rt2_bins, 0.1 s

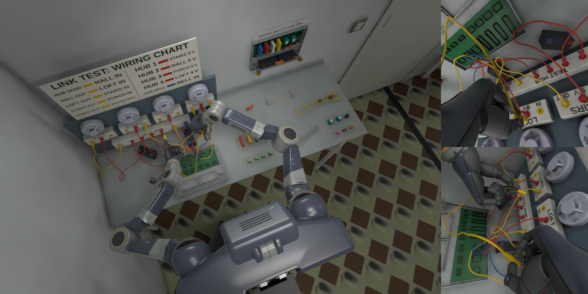R 597 5 260, -10 -15 -98, 54 82 -18, 0, tips 20 35 106, 19 55 108, 7 45 63, -10 43 56, -22 42 51. L 617 183 256, 100 0 4, -3 26 96, 0, tips 14 -36 125, 16 -53 126, 7 -44 68, -10 -41 60, -21 -40 54. Base. Camera 56 90 1474, 34 -11 -93, -37 -93 -3

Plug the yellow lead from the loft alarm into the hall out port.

0 128 128 120 128 128 135 255 128 128 128 128 128 128 128 128 128 128 128 128 128 128 128 138 127 121 128 126 134 255 128 128 128 128 128 128 128 128 128 128 128 128 128 128 128 128 128 128
